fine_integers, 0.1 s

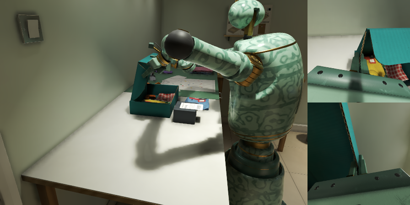R 616 8 1068, 97 19 16, -16 -1 99, 3. L 571 190 1010, 75 -2 -66, -9 -99 -7, 2. Base. Camera 92 1106 1266, 40 -84 -37, -91 -42 0
61592,774,106809,9819,12274,14156,253,57129,18998,100956,-28366,1691,-12775,236,0,0,0

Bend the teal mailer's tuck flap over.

60758,861,106684,10307,13473,13538,9,56585,18644,100706,-28116,1953,-13289,0,-1,-10,-1
